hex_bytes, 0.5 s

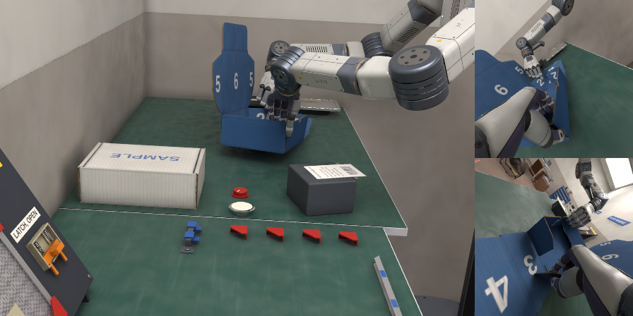R 112 472 1742, -31 92 -23, 11 -21 -97, 0, tips 9 43 121, 17 53 126, 6 45 63, -10 43 56, -22 42 51. L 150 423 1460, 0 99 12, -3 12 -99, 40, tips 16 -20 124, 21 -75 125, 4 -75 125, -13 -78 122, -27 -75 109. Camera 520, 2 33 94, 100 -5 0

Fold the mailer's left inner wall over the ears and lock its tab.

800801800800800800FFF8008008008008008008008008008008008008008008008048A78A182380980275480F85D8017FF7D780180279C8028007CD8088017A1800
